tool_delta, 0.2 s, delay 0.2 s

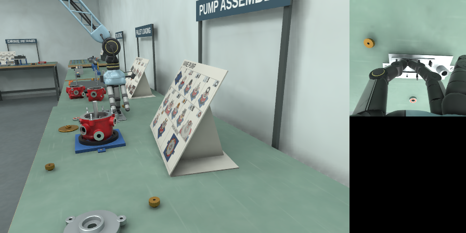R -287 300 1220, 1 100 1, 34 0 -94, 1, tips 0 -13 177, 30 123 158, 0 11 179, -30 125 157. Base. Camera 338, -1 28 96, 100 2 0

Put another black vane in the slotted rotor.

R501501498500500500499t500502499i500498502m500499498r500494505 B500500500
